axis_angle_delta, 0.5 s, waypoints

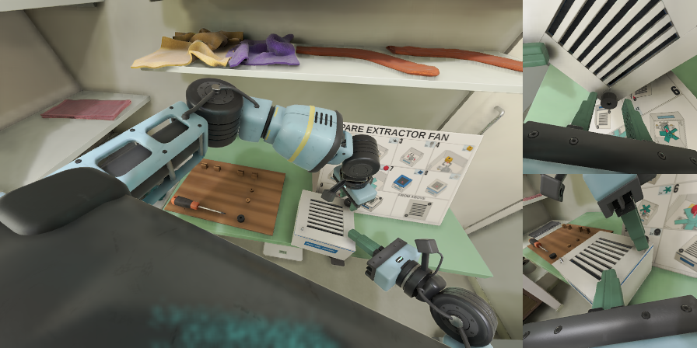R 391 -115 962, 56 75 -36, 80 -60 0, 0. L 495 -89 968, 20 -21 -96, 75 66 1, 40. Base. Camera 115 33 1418, 61 27 -74, 41 -91 0

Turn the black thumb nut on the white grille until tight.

right position: 0.0 0.0 -0.3; rotation: -0.65 0.76 0.10 0.6
left position: 0.1 -0.3 0.0; rotation: 0.74 0.68 0.00 15.8
base: 0.0 0.0 0.0
